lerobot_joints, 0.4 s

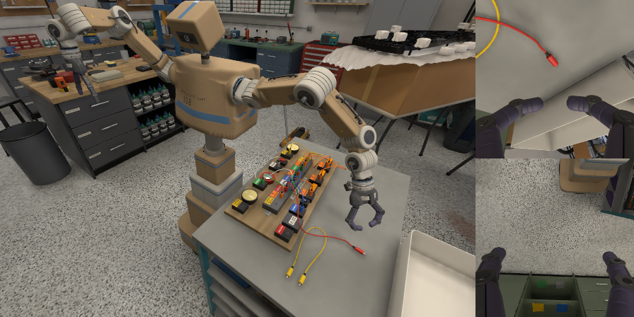R joints 148 10 -146 67 -84 64 31, 429 -289 1225, 2 0 -100, 0 100 0, 126, tips 0 -74 146, 0 74 147. L joints 141 55 106 83 31 5 79, 154 815 946, 21 40 -89, -78 61 9, 27, tips 0 22 130, 0 -21 130. Torso joints 527. Base. Camera 743 729 1551, -64 -48 -60, -60 80 0
{"right_j1.pos": 147.5, "right_j2.pos": 9.6, "right_j3.pos": -146.3, "right_j4.pos": 66.7, "right_j5.pos": -83.9, "right_j6.pos": 64.4, "right_j7.pos": 31.4, "right_grip.pos": 100, "right_thumb_x.pos": 0.0, "right_thumb_y.pos": -74.4, "right_thumb_z.pos": 146.1, "right_index_x.pos": 0.0, "right_index_y.pos": 73.7, "right_index_z.pos": 146.7, "left_j1.pos": 141.5, "left_j2.pos": 55.5, "left_j3.pos": 105.8, "left_j4.pos": 82.6, "left_j5.pos": 31.2, "left_j6.pos": 5.1, "left_j7.pos": 78.7, "left_grip.pos": 21, "left_thumb_x.pos": 0.0, "left_thumb_y.pos": 22.3, "left_thumb_z.pos": 129.8, "left_index_x.pos": 0.0, "left_index_y.pos": -21.3, "left_index_z.pos": 130.5, "t1.pos": 526.8, "forward.pos": 0.0, "left.pos": 0.0, "turn_left.pos": 0.0}

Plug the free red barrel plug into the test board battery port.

{"right_j1.pos": 147.4, "right_j2.pos": 9.6, "right_j3.pos": -146.5, "right_j4.pos": 66.6, "right_j5.pos": -83.9, "right_j6.pos": 64.4, "right_j7.pos": 31.3, "right_grip.pos": 100, "right_thumb_x.pos": 0.0, "right_thumb_y.pos": -74.4, "right_thumb_z.pos": 146.1, "right_index_x.pos": 0.0, "right_index_y.pos": 73.6, "right_index_z.pos": 146.7, "left_j1.pos": 139.1, "left_j2.pos": 69.5, "left_j3.pos": 115.4, "left_j4.pos": 73.1, "left_j5.pos": 28.8, "left_j6.pos": 0.5, "left_j7.pos": 76.7, "left_grip.pos": 21, "left_thumb_x.pos": 0.0, "left_thumb_y.pos": 22.9, "left_thumb_z.pos": 129.8, "left_index_x.pos": 0.0, "left_index_y.pos": -22.1, "left_index_z.pos": 130.2, "t1.pos": 526.8, "forward.pos": -0.2, "left.pos": 0.0, "turn_left.pos": 0.0}
